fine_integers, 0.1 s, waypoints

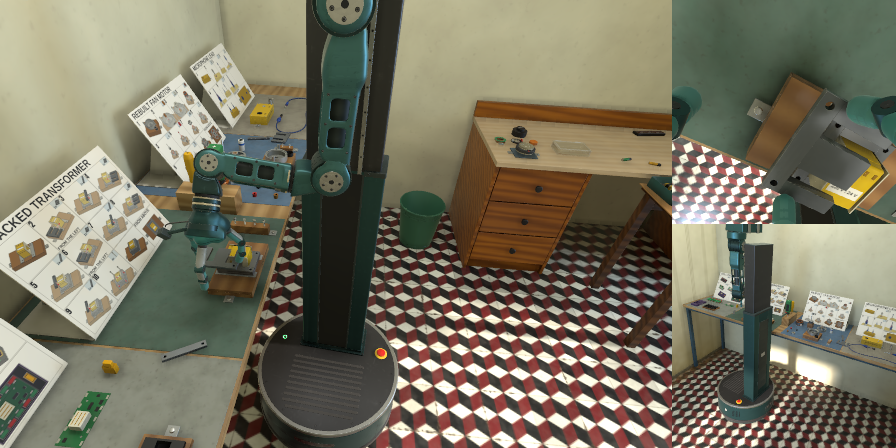R 210 -262 908, -1 0 -100, -100 -7 1, 105, tips 0 -69 152, 49 28 153, -49 28 152. Base. Camera 843 117 1573, -78 -11 -61, -17 98 4
20977,-26180,90769,22910,-21397,-10,10474,0,-6924,15217,4859,2805,15271,-4907,2833,15244,0,0,0

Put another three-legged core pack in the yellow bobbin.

22476,-23792,88604,23067,-21364,32,8985,0,-6912,15219,3172,1813,15068,-3226,1844,15041,-96,1,-8
